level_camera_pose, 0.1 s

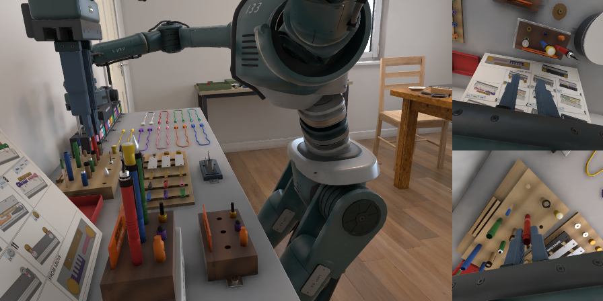R -403 231 963, 1 100 1, 41 -1 91, 12. L -179 62 417, -1 100 1, 16 1 -99, 27. Base. Camera 354, -1 30 95, 100 5 0
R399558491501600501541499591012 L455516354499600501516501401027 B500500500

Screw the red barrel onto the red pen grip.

R399559491501600501581499559000
